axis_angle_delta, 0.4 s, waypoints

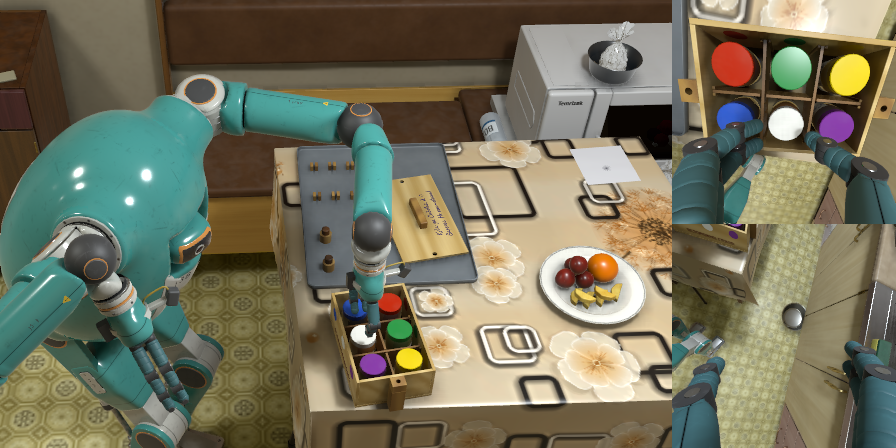R 286 -378 1083, 39 -1 -92, 62 -73 28, 126, tips 0 -75 146, 12 74 147, -12 74 147. L 510 5 871, 1 -1 -100, 54 -84 1, 45, tips 0 31 145, 12 -31 147, -12 -31 147. Base. Camera 770 -1121 2241, -20 69 -70, 95 31 3

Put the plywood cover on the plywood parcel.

right position: 0.0 0.0 0.0
left position: 0.1 9.1 0.7; rotation: 0.02 0.00 1.00 17.7; gripper: 3.1; thumb: 0.0 -0.8 0.0; index: 0.0 0.8 -0.1; middle: 0.0 0.6 0.0
base: 0.0 0.0 0.0
